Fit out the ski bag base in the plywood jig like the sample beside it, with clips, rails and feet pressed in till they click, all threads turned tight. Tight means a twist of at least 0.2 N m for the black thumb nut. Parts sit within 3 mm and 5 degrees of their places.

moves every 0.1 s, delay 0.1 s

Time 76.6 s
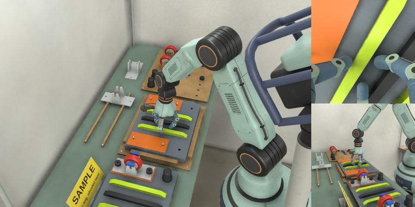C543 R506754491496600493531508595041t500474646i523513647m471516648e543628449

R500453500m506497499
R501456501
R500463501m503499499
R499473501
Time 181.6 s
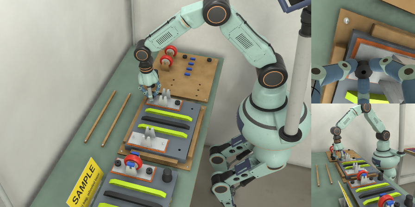C543 R493754539513599496584487448019t500483646i516509646m485509646e554640535

R500500501507555497500t500512494i484491491m515490491
R500499501508556497500t500513494i482491490m517489490
R500500501508558497500t500515493i480490488m518488489
R501499501508558497500
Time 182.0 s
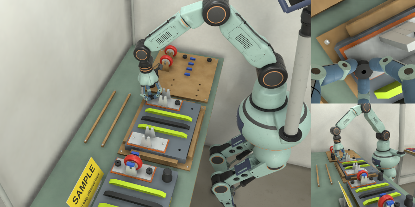C543 R493754539513599495520492402020t500483646i516509646m486509646e554640535

R501499501508557497500
R501499501508556497500t500515492
R501499501508557497500
R501499501507558497500
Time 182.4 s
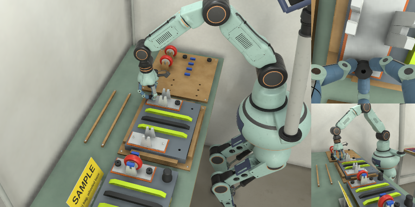C543 R493754539513599495439504421019t500483646i516508646m486509645e554640535

R501499500507558497500m516488491
R501499500508556497500
R501499500508557497500
R501499500508558497500
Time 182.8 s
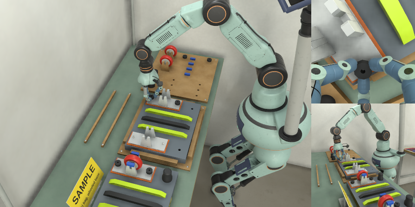C543 R493754539512599495401512496019t500482646i516508646m486509645e555640535

R501499500507557497500
R501499500507558497500
R501499500507558497500i482490490m517488490
R501499499508558497500
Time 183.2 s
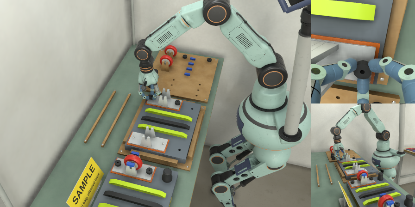C543 R493754539512599495433512574019t500482646i515508645m485509646e555640535

R501499499508557497500
R501499499507556497500
R501499499507557497500
R500499499507558497500i484489491m518488489
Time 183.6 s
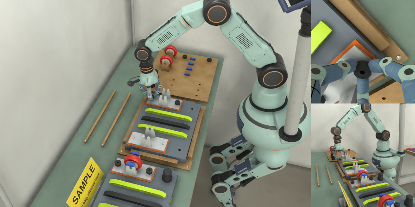C543 R493754539512599495513503599019t500482646i514509645m485508646e555640535

R500499499507557497500
R500499499508558497500
R500499500507553497500
R500499500506544498500
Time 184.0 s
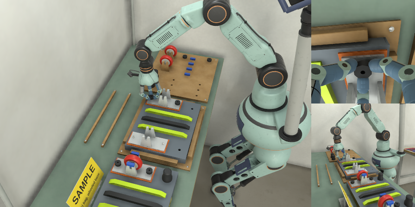C543 R493754539513599495584492554019t500483646i515509645m485509647e555640535

R500500500504529499500
R500499500502513499500t500513493i486490492m515488490
R500499500t500510495i489491494m512490493
hold
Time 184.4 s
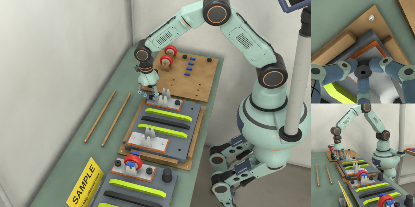C543 R493754539513599496599488511019t500483646i515509646m485509647e555640535

hold
Rt500511495
Rt500508496i491493495m510492494
Rt500503499i497498499m503497499
Rt500499500i501500500m499501500
Rt500497500i503502500m497502500
Rt500496500i503502500m497502500
Rm498501500
Ri502501500m497501500
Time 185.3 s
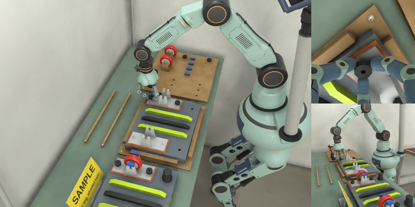C543 R493753539513599496599487511026t500479646i518511646m482511647e554640535

hold
R500500500499497500500t500499500m499501499
R500500500497483501500i501500500
R500500500496468501500
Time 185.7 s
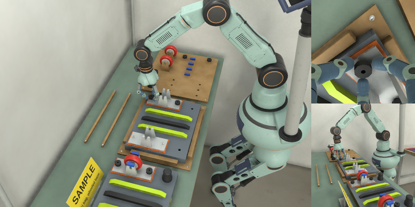C543 R493753539513599495598488517031t500477646i520512646m479512647e554640535

R500500500494455502500
R500501500492447502500
R500500501492443502500
R500500500492443502500
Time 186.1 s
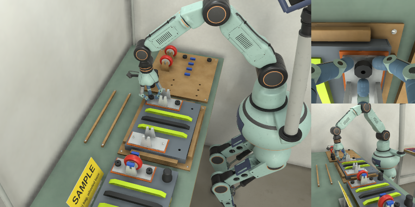C543 R493754539513599495564495577031t500477646i520512646m480512646e554640535

R500500500492442503500
R500500500492443503500
R500500500493443502500
R500500500493442502500
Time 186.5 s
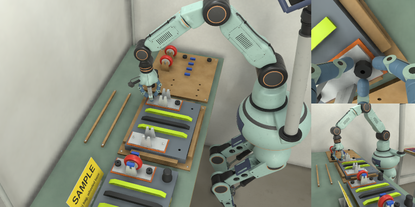C543 R493754539513599495483507598031t500477646i520512646m480512646e554640535

R500500500492442502500
R500500500492442502500
R500500500492443502500
R500500500492443502500
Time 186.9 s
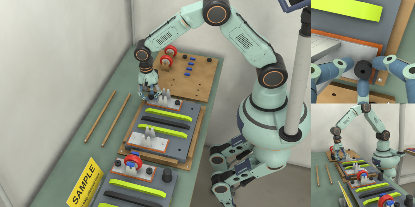C543 R493754539513599496414513549031t500477646i520512646m480512646e554640535

R500500500492444502500
R500500500493443502500
R500500500493442502500
R500500500492444502500
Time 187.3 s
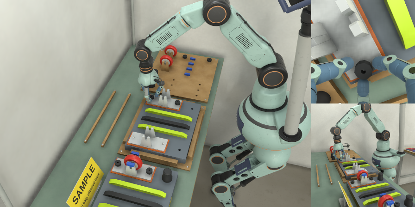C543 R493754539513599496407511465031t500477646i520512646m480512646e555640535

R500500500492443502500
R500500500492443502500
R500500500492443502500
R500500500492443503500
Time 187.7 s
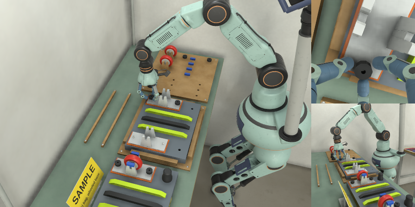C543 R493754539513599495467500406031t500477646i520512646m480512646e555640535

R500500500493443503500
R500500500493443502500
R499500500492443502500
R499500500492444502500
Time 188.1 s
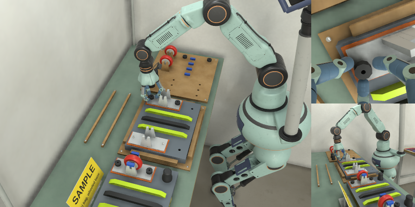C543 R493754539513599495550489414031t500477646i520512646m480512646e555640535

R500500500494453502500
R501500500495464502500
R500500500497480501500
R500500500
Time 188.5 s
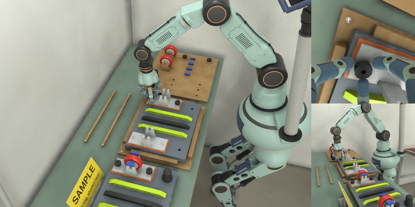C543 R493754539513599495591486462031t500477646i520512646m480512646e555640535

R500500500500499500500
hold
hold
Rt500504500i496498500m504498500
hold
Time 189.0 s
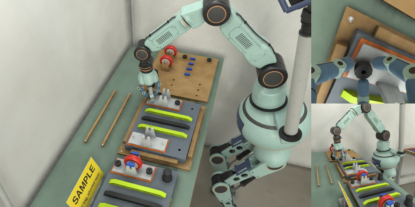C543 R493754539513599495592486464031t500477646i520512646m480512646e555640535

Ri496498500m504498500
Rt500504500i496498500m504497500
Ri496498500m504497500
Rt500501499i496498498m503498498
Rt500507497i489494494m511494494
Rt500513493i482490489m518490489
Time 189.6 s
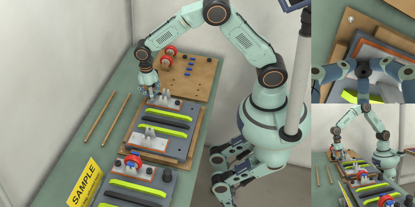C543 R493753539513599495592486464022t500481646i516509647m484510647e555640535

R500500500501503500500t500515493i480489488m519489488
R500500500502517499500
R500500500504533499500i481490489
R500500500506545498500
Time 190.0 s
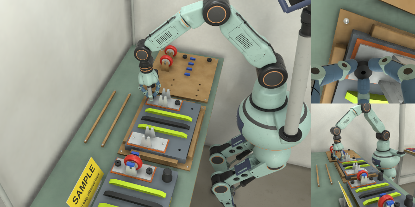C543 R493754539513599495584486448019t500483645i516508646m485510646e554640535

R500499500507553497500i480491489m518488489
R500500500508556497500
R500500500508557497500
R500499500508557497500
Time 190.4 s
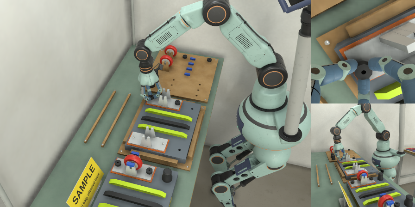C543 R493754539513599495521493403019t500483646i516507646m486510645e554640535

R500499501508558497500i479492488m516488490
R500500501507557498500
R500500500508558498500
R501499500508557497500
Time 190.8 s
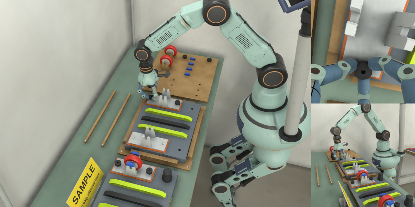C543 R493754539512599495439503421019t500482646i516507646m486509645e554640535

R501499500507557497500i478494488m515488491
R501499501507558497500
R501499501508558497500
R501500500508558496500
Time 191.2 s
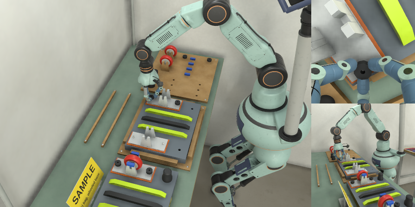C543 R493754539512599495401512496019t500482646i516507646m485509645e555640535

R501500500507557497500
R501499501507558497500t500515492i480494490
R501499501508558497500
R501500500508557497500
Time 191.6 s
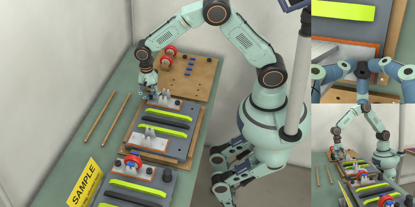C543 R493754539512599495434512574019t500482646i514508645m484508646e555640535

R501500500507557497500
R501499500507558497500i482493491m519489489
R501499500507558497500
R501500500507557497500
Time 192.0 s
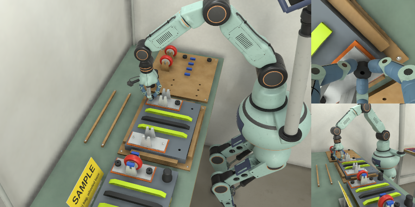C543 R493754539512599495514503599019t500482646i514508645m484508646e555640535

R501500500507557497500
R501499500507557497500
R501499499507556497500
R501500499506548497500
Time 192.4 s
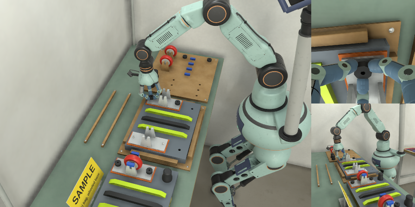C543 R493754539512599495584493554019t500483645i514508645m484509646e555640535

R501500499505537498500
R501499499503521498500
R501499499501507499500
hold
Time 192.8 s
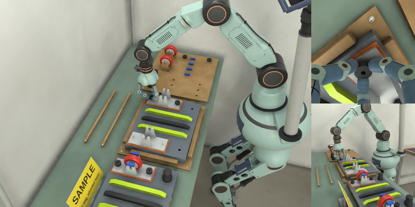C543 R493754539513599495599488511019t500483645i514509646m484509646e555640535

hold
Rt500507497i490496496m510494495
Rt500501500i499500500m501500500
Rt500498500i502501500m498501500
Rt500497500i503502500m497502500
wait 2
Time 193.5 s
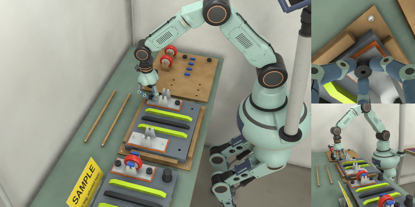C543 R493754539513599495599488511024t500480646i517510646m482511647e555640535

hold
hold
R499501500499491500500
R500500500497475501500
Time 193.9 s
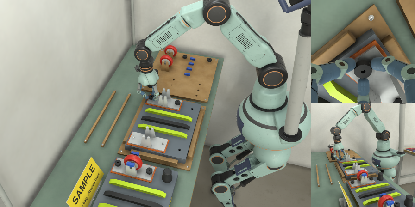C543 R493754539513599495598488513027t500479646i518511646m481512647e555640535

R500500500495460502500i501501500m499500500
R500500500493449502500t500498501i502501500
R500500499492445502500
R500500500492443502500t500498501
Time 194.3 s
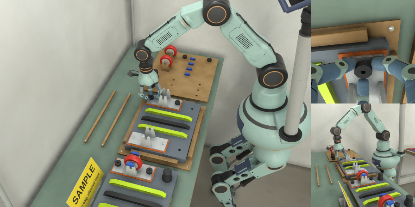C543 R493754539513599495572494569029t500478646i519511646m480512647e554640535

R501500500493443502500t500498500
R501500500493443502500i501500500
R500500500492442502500
R500500500492442502500
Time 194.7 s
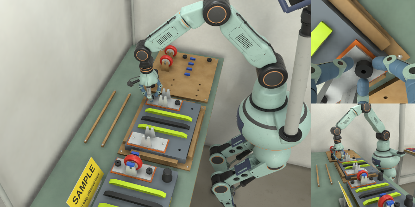C543 R493754539513599496494505600031t500476646i520512646m480512647e554640535

R500500500492443502500
R500500500492443502500
R500500500492442502500
R500501500492443502500
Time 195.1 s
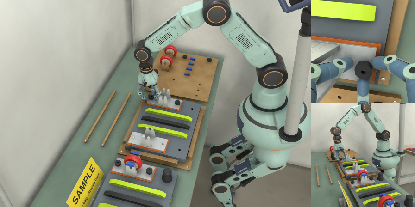C543 R493754539513599496420513558032t500476646i521512646m480512647e554640535

R500500500492444502500
R500500500493444502500
R500500500493442503500
R500500500492442502500
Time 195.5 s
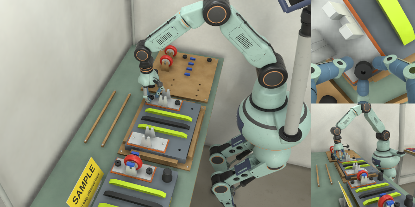C543 R493754539513599496404512476032t500476646i521512646m480512647e554640535

R500500500492443502500
R500500500492443502500
R500500500492442502500
R500500500493443502500
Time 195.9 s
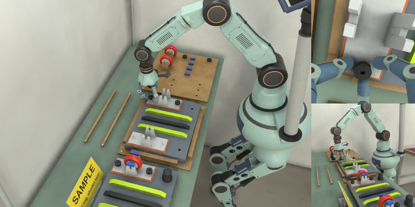C543 R493754539513599495457501410032t500476646i521512646m480512647e555640535

R500501500493444503500
R500500500492443503500
R500500500492443502500
R500500500493443502500
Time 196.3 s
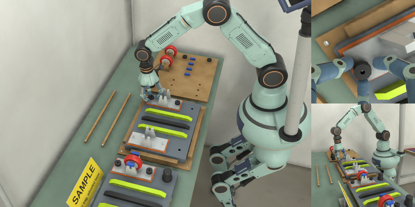C543 R493754539512599495540490409032t500476646i521512646m480512647e555640535

R500500500493448502500
R500500500494456502500
R500500500496472501500
R500500500499488500500
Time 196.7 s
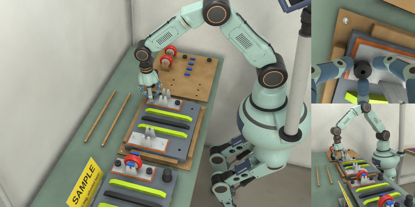C543 R493754539513599495590486458032t500476646i521512646m480512647e554640535

R500500500500497500500
hold
hold
Rt500504500i496498500m505497499
hold
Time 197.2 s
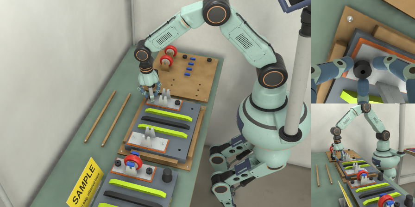C543 R493754539513599495592486464031t500476646i521512646m480512647e554640535

Rt500504500i496498500m505497500
Rt500504500i496498500m504498500
Rt500499500i496498500m499500500
Rt500501499i499500499m502499499
Rt500507497i492496496m510494495
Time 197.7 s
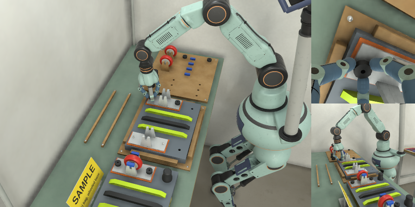C543 R493754539513599495592486464023t500479647i516509647m483510647e554640535

Rt500513495i487492493m516491492
R500500500501508500500i487492493
R500500500503523499500i487492493
R500500500505537499500m514491492
R500500500507547498500
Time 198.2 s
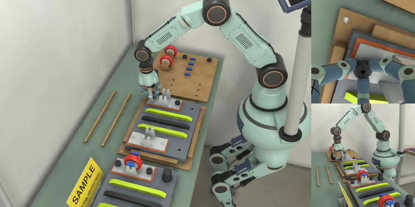C543 R493754539513599495585486449020t500481646i516508646m485509646e554640535

R500500500507552498500i485492492m514490492
R499500501507553498500t500513494i483491491m516489491
R500500501507554498500t500515493i481491489m517488490
R500500501507553497500t500516492i480490488m518488489
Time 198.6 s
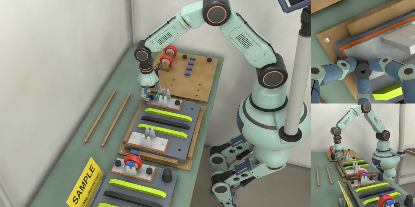C543 R493754539512599495526492404020t500481646i516508646m486509646e554640535

R500500501507553497500
R500500501507553497500
R500500501508553498500
R501500500508554498500
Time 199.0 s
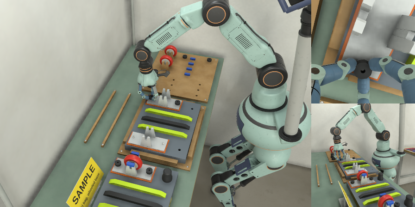C543 R493754539513599495449502414019t500481646i516508646m486509645e554641535

R501500500507553497500
R501500501507553497500i480491489m516488491
R501500500507549497500
R501500500505541498500
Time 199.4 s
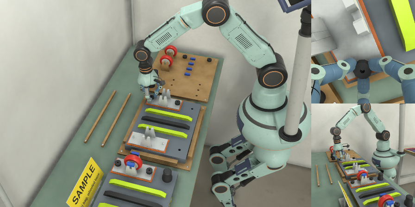C543 R493754539513599496403512478019t500481647i516507646m487508645e554641535

R501500500504534498500
R501500500504530498500
R501500500504528498500t500515493i482493491m515489492
R501500500504528498500t500517491i480492489m517488490
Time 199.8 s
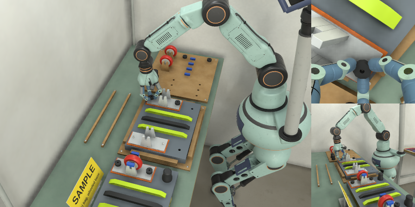C543 R493754540513599496406514532019t500481647i515507645m486508646e554641535

R500500499504528498500i480493490
R500500499504529499500m516487490
R500500499504529499500
R500500500503529498500
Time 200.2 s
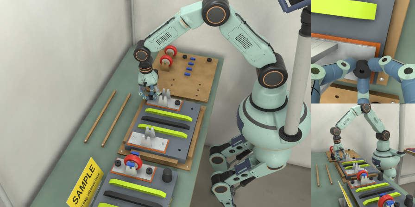C543 R493754540513599496428512569019t500481647i516507645m486508646e554641535

R500500500503525498500
R500500500502517499500
R500500500501511499500i478496490m514486490
R500500500501510499500
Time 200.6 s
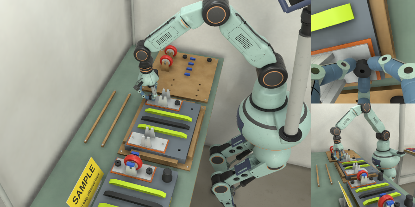C543 R493754540513599495457510590019t500481647i517505645m488509646e554641535

R500500500502510499500i477497490m512484490
R500500500500498500500
hold
hold
